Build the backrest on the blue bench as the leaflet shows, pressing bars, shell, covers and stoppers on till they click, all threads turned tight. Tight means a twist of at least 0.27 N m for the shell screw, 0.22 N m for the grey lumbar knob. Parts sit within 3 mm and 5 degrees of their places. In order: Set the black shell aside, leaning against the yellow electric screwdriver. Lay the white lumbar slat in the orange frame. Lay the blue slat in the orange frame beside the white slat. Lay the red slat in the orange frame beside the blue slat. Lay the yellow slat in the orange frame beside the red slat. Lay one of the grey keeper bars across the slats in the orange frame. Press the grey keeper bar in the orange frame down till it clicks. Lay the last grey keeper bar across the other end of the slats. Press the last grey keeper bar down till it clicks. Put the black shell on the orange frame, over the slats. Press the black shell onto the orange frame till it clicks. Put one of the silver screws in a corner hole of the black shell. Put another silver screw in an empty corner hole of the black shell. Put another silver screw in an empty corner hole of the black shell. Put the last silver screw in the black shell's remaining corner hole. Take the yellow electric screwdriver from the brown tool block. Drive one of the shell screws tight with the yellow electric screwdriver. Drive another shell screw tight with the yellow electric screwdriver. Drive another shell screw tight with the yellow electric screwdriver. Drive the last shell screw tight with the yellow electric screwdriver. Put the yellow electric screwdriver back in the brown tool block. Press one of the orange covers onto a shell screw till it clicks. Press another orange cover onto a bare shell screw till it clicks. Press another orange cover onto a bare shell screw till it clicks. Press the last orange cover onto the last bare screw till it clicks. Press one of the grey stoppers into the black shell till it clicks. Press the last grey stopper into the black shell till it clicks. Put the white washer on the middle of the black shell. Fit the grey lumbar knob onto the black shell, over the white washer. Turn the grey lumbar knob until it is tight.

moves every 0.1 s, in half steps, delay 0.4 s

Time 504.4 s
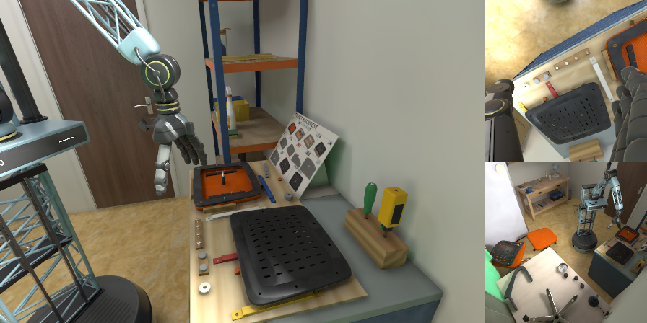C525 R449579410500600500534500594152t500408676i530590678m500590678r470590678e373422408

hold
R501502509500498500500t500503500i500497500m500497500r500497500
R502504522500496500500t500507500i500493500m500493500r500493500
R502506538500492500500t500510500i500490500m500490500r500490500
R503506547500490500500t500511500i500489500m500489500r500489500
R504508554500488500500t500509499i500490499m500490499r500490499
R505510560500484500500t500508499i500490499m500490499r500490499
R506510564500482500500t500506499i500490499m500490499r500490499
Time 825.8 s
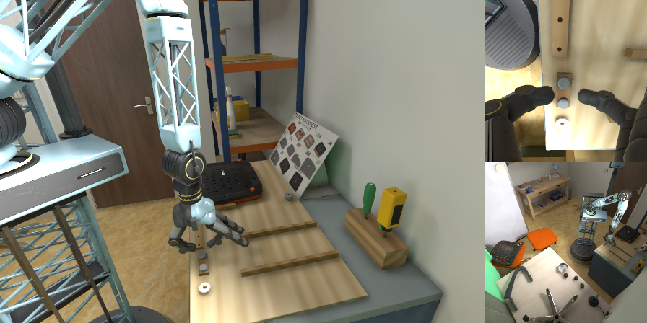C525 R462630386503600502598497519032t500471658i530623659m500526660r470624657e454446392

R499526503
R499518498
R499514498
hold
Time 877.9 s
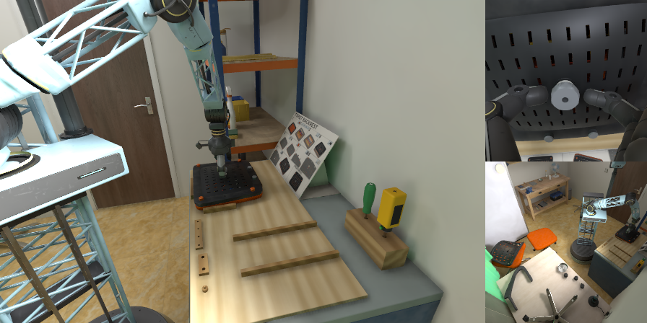C525 R471625496500600503487497599049t500463658i530625657m500535660r470621661e457466422

R501500497500406500500r500503497
R499500498500408500500
R497500499500408500500r500506494e522534475
R499500498500410500500r500507494
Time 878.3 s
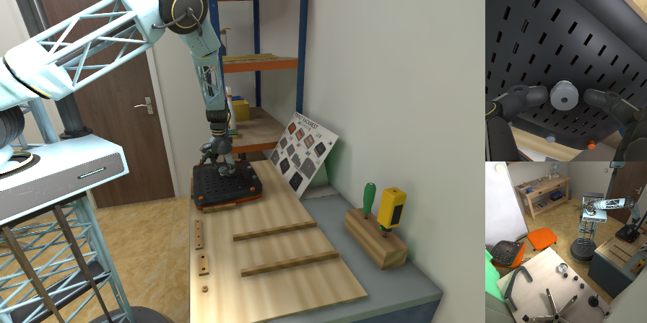C525 R470625495499600502433498574049t500463658i530625657m500535660r470619662e464472414

R501500497500410500500
R499500498500408500500r500503497
R499500498500414500500r500503497e514528485
R501500497500444500500
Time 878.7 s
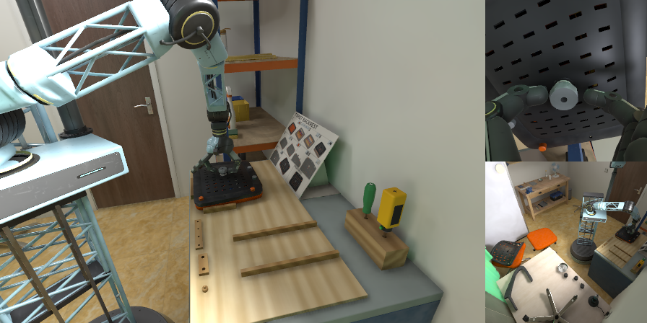C525 R470625495497600501400497509049t500463658i530625657m500535660r470618663e470480407

Rr500503497
Rr500505496
hold
R500500500
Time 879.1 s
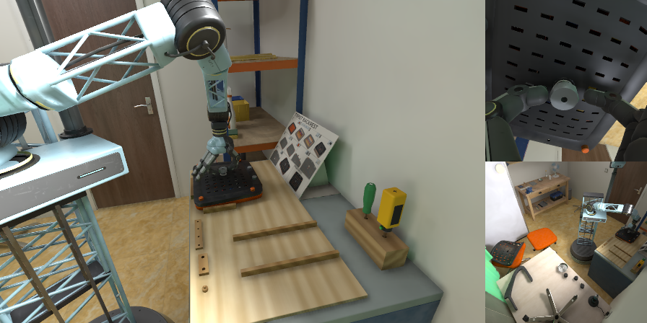C525 R470625495497600499415497448049t500463658i530625657m500535660r470621661e474486404

Rt500503500m500496500r500503497
Rt500505500m500495500
Rm500495500
Rm500495500
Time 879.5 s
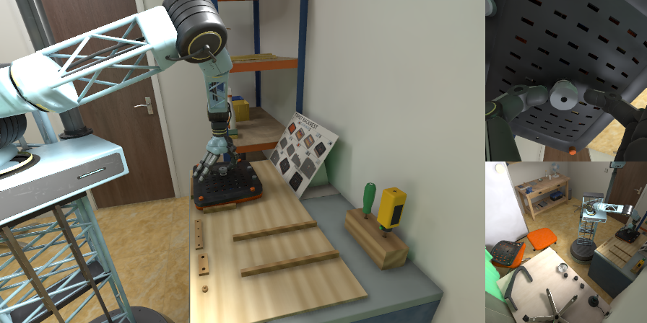C525 R470625495497600499420497440049t500463658i530625657m500535660r470622660e474487403

Rt500504500m500495500
Rt500501500m500495500
Rm500495500
Rm500495500
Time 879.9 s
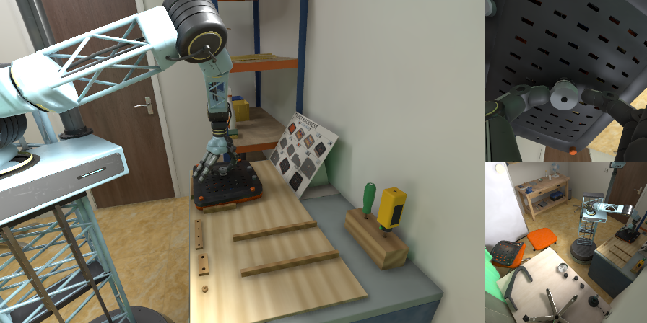C525 R470625495497600499420497440041t500466658i530625657m500531660r470622660e474487403

Rt500503499i500498502m500497499r500503498
Rt500506497i500493506m500493496r500499501
Rt500507497r500494505
Rt500504498i500493506m500497498r500492506
R500498500500518500500i500492506r500491507e491484512
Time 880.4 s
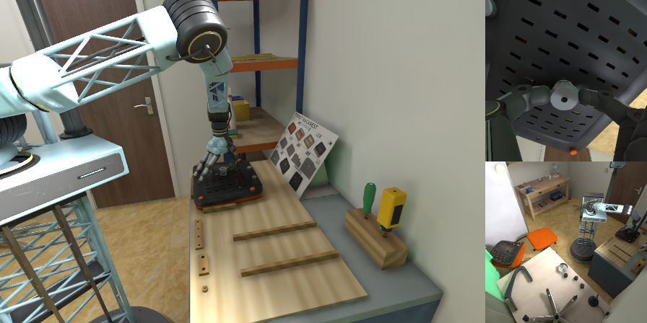C525 R470625495497600499420497440035t500467659i530625657m500525660r470621660e474487403

R500498500500554500500t500503499i500492506r500493505
R498498501499582498500i500492506m500496498r500492505
R497498502500592500500t500504499i500492505m500494498r500492505
R498498501500592500500i500493504m500493498r500493505
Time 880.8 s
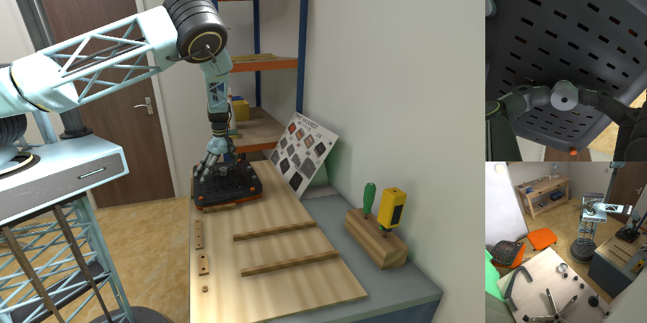C525 R470625495497600499420497440033t500468658i530619662m500525659r470618663e474487403

R498500501500592500500t500505498i500496503m500492497r500492504
R500500500500592500500t500506498i500495503m500492497r500495503e480472521
R500500500500592500500m500491496r500500499
R500498500500594500500i500501499r500498501
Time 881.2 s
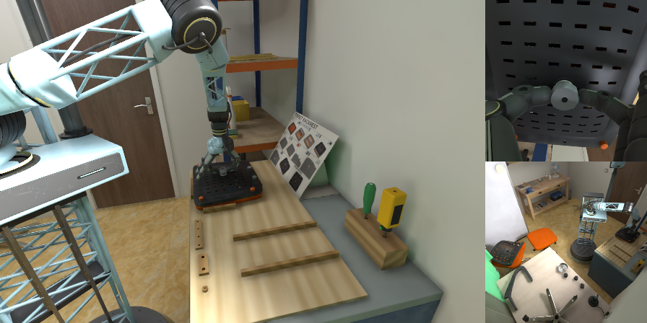C525 R470625495497600499403497476033t500469657i530611668m500525659r470609669e470481408

R500498500500594500500t500508498m500489496
R500498500500596500500r500495502
R500500500500596500500
R500500500500596500500e466472537
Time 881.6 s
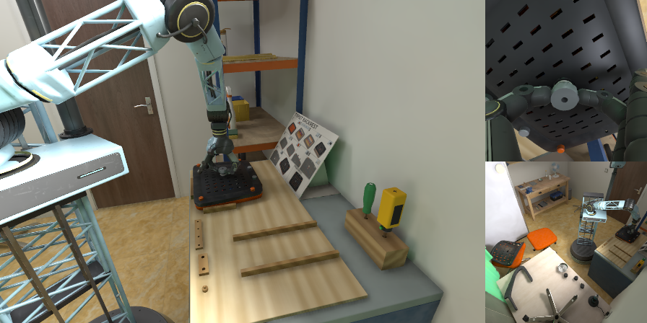C525 R470625495497600501412497548031t500470657i530601675m500524659r470602674e466475412

R500500500500596500500m500488495r500497501
R500500500500598500500
R500500500499602498500
R500498500499604498500
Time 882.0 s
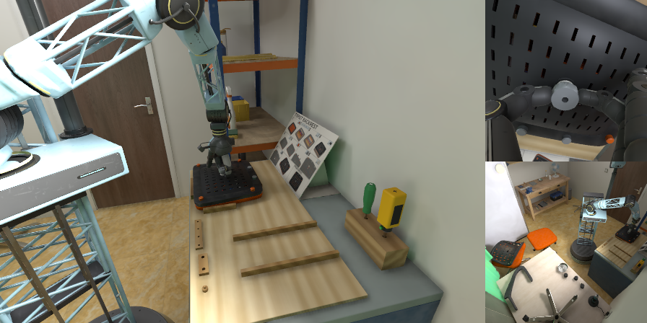C525 R471625495499600502462497592031t500470658i530602674m500524659r470598675e460468420

R500500500500606500500
R499500498500608500500
R499500498500610500500e454486544
R499500498499612498500
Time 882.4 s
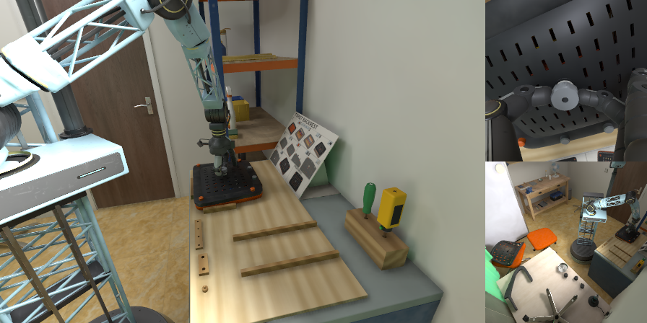C525 R471625495500600503522497598031t500470658i530603674m500524659r470595676e452463428

R501500497499614498500
R499500498499614498500
R499500498500614500500
R499500498502614499500
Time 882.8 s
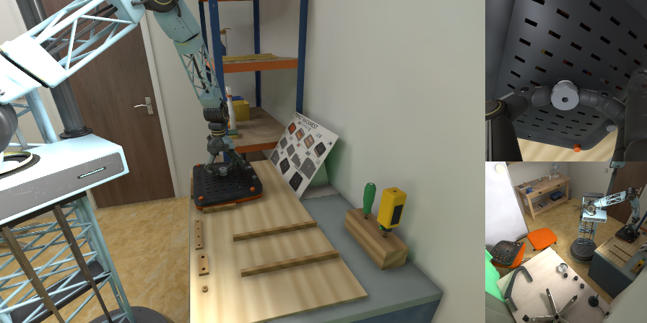C525 R471625495502600501588498547031t500470658i530603674m500524659r470595676e443459438

R499500498499614498500e458500539
R499500498499614498500
R499500498500614500500
R498500497500616500500
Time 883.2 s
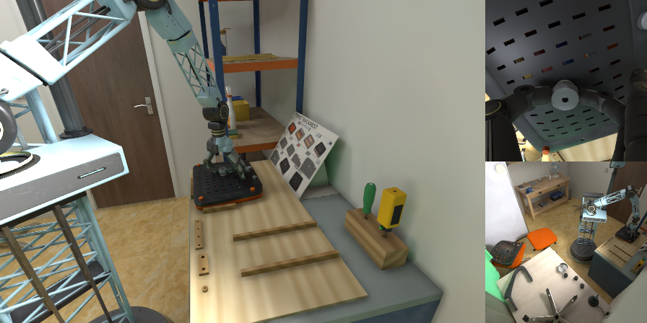C525 R471625495502600499595498468031t500470658i530603674m500524659r470595676e433458447

R497500499499616498500
R497500499499614498500
R497500499500584500500t500503499i500503499m500494498
R499500498500542500500t500499500i500501500m500499500
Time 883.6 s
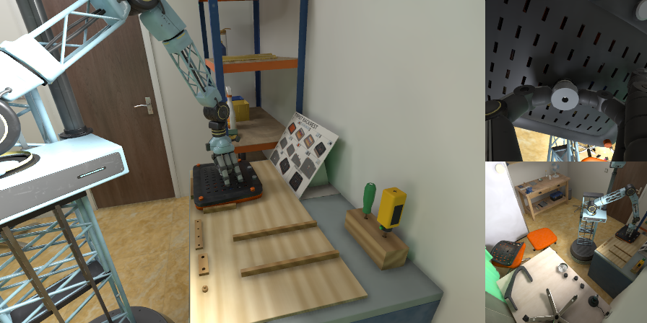C525 R471625494501600498551497414031t500470658i530603674m500524659r470595676e425458454

Rm500501500
Rt500499500
Rm500501500
Rt500499500i500503498m500502500r500504498
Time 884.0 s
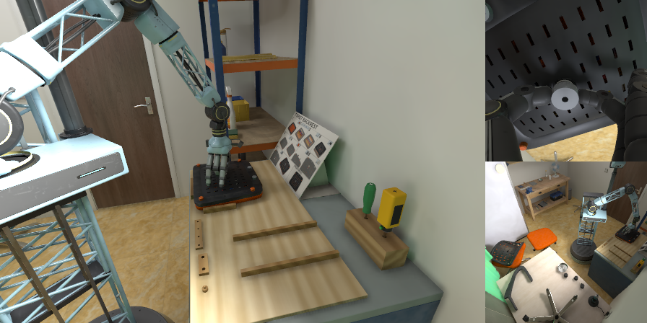C525 R471625494499600498468498405031t500470658i530603674m500524659r470595676e417460462

Rt500495500i500507495m500507500r500508496
Rt500492501i500512492m500509500r500518490
Ri500517488m500507500r500520488
Rt500497500i500515489r500519488
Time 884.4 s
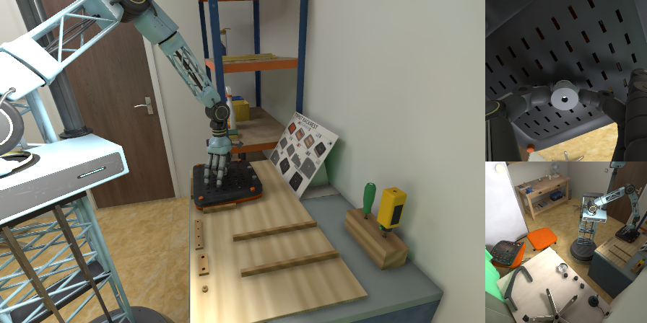C525 R471625494499600497464497407034t500468658i530602674m500526660r470595676e416460462

R500500500500472500500t500500499i500508494r500512491
R500500500500428500500t500502499i500506495r500508494
R502498499500396500500i500507494
R502498499500386500500t500501500r500503497
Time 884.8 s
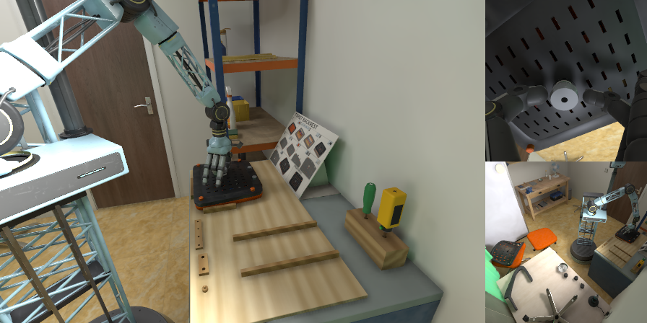C525 R471625494499600497464497407049t500462659i530613667m500534660r470613666e416460462

R500500500500384500500
R501500502500384500500i500502498
R501498502500386500500
R500498500500386500500e550498454
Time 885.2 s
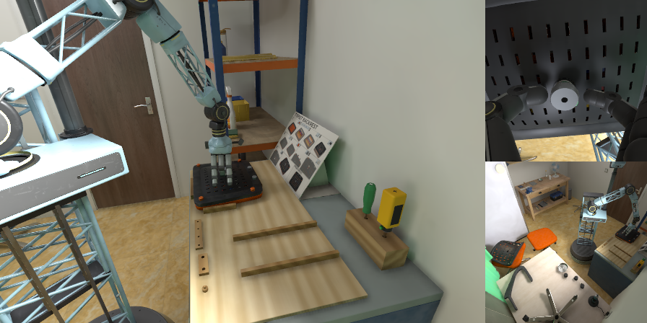C525 R471625494501600497515497401048t500463658i530622660m500535660r470624658e420459459

R498498501501386502500i500502498
R501500502499386503500
R501500502500386500500
R498500501500386500500
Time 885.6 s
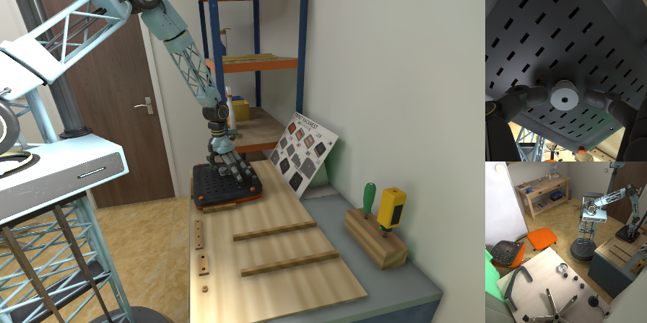C525 R472625494503600498577497436048t500463658i530623658m500535660r470624657e428457452

R497498499500388500500
R500500500499390503500
R498500501499392503500
R500500500501396502500
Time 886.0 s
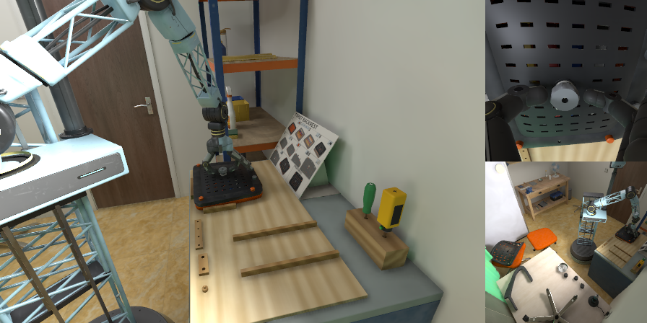C525 R471626495503600500597497523048t500463658i530622659m500535660r470624657e438458442

R497498499500398500500
R497500499500400500500
R497502499500400500500e549530452
R499500498501402502500
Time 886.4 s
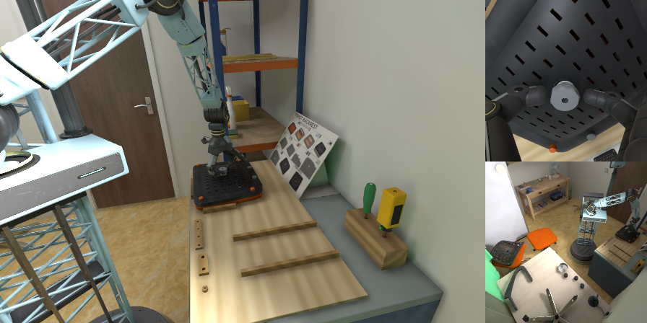C525 R471625495501600502552498585048t500463658i530622659m500535660r470624657e447461433

R499500498501404502500
R500500500500406500500
R497500499500406500500
R499500498500406500500e538542459
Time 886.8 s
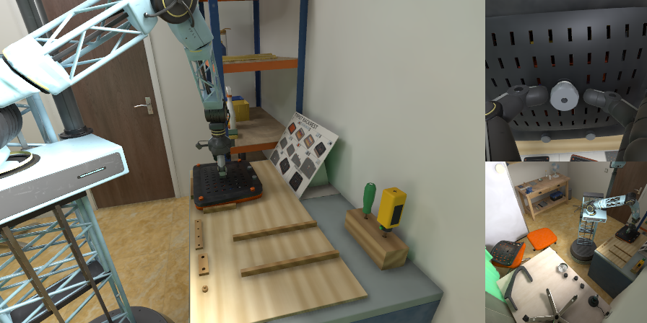C525 R470625496500600502492498600048t500463658i530622659m500535660r470624657e456465423

R498500497500406500500
R501500497500408500500
R499500498500408500500e524534474
R499500498500408500500
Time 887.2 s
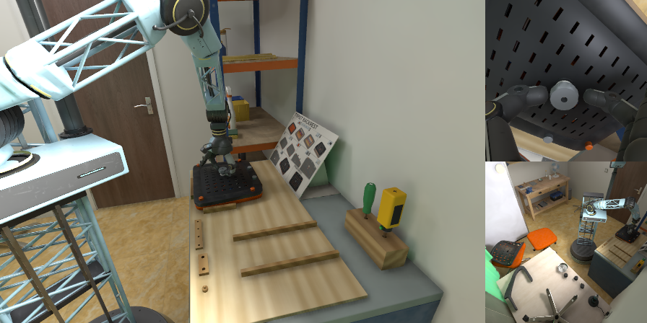C525 R470625495498600502425497566048t500463658i530622659m500535660r470624657e464472415

R501500497500408500500
R499500498500410500500
R499500498500410500500e514528485
R501500497500434500500
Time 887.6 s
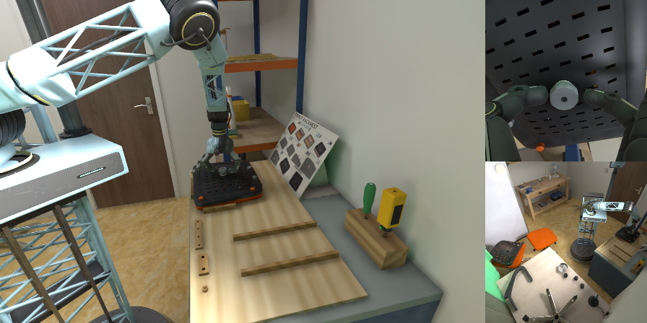C525 R470625495497600500400497506048t500463658i530622659m500535660r470624657e470479408

R500500500500470500500
hold
hold
hold
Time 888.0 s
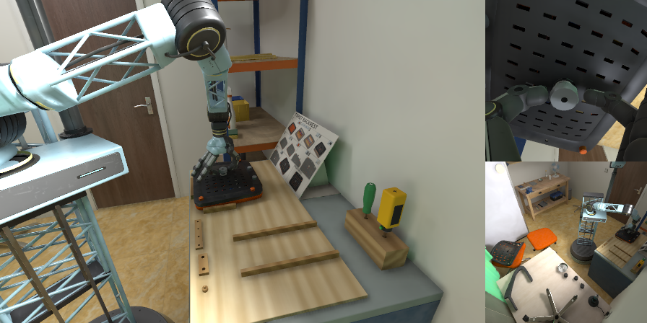C525 R470625495498600499413497451048t500463658i530622659m500535660r470624657e473485404

Rt500502500i500502498m500497500
Rt500505500m500495500
hold
Rm500495500
Rt500504500m500495500
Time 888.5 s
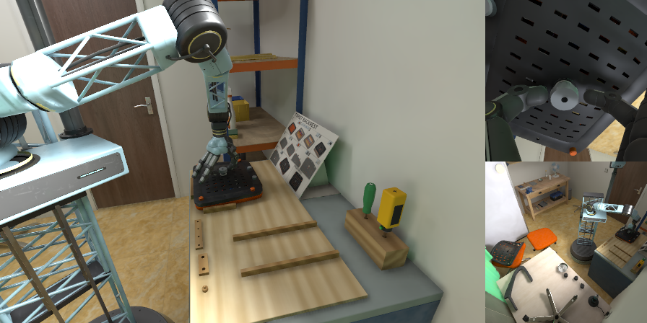C525 R470625495498600499420497440048t500463658i530622659m500535660r470624657e474486404

Rt500501500m500495500
Rm500495500
Rm500499500
Rt500504498i500501499m500496498r500497503
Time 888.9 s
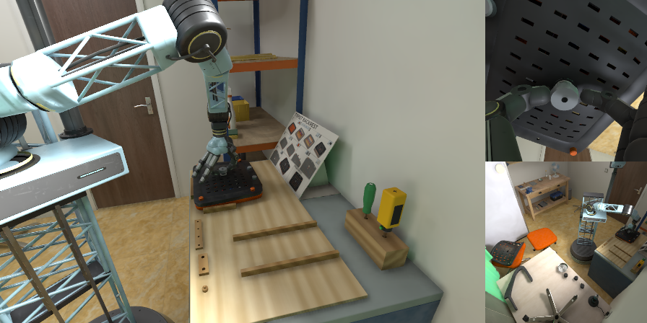C525 R470625495498600499420497440039t500467658i530621660m500529660r470624657e474486404

Rt500507497i500497502m500492496r500494505
R499500498500510500500t500508497i500494505m500489495r500493506
R497498499500542500500i500492506r500492506e487476517
R498498501500574500500t500508498i500494504m500489496r500492506
R498498501500590500500i500495503r500492506
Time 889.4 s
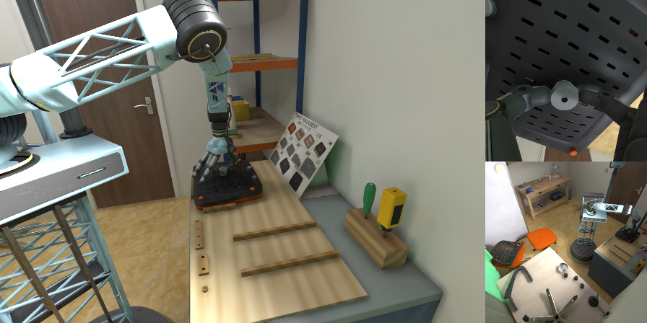C525 R470625495498600499420497440035t500468658i530621661m500526660r470623658e474486404

R498498501500594500500t500509497r500492505
R498498501500592500500i500502499r500492505
R498500501500592500500t500508497r500492505e480474521
R498500501500592500500r500492505
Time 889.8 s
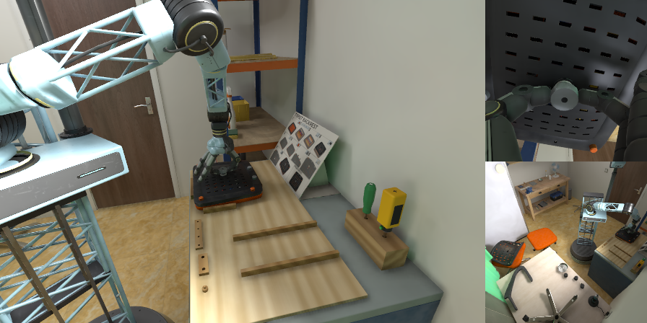C525 R470626495497600499404497471032t500469658i530608670m500525659r470614665e472483406

R498498501500594500500r500492505
R498498501500594500500i500501499r500492504
R500500500500594500500
R500500500500596500500
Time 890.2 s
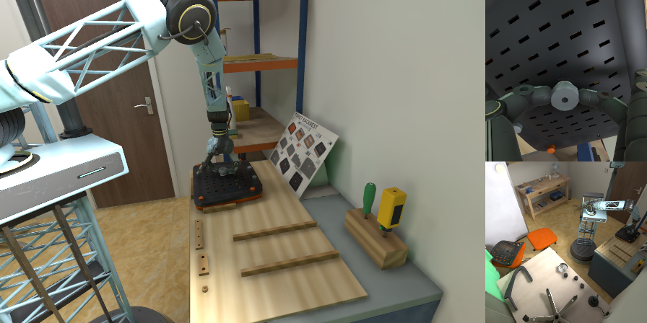C525 R470625495497600501404497528032t500470658i530605672m500525660r470606670e468476411

R500500500500596500500r500498501
R500498500500598500500
R500498500500598500500
R500500500499600498500e458476543
